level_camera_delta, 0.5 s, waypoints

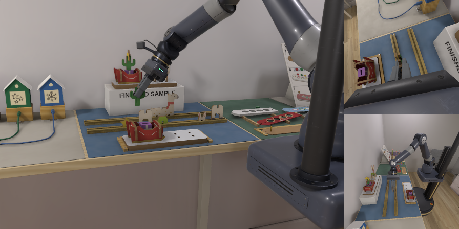R -109 254 1109, -56 81 -19, -33 0 94, 6. Base. Camera 371, 1 28 96, 100 -3 0

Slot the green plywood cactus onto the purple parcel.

R530486374500500499494 B500500500
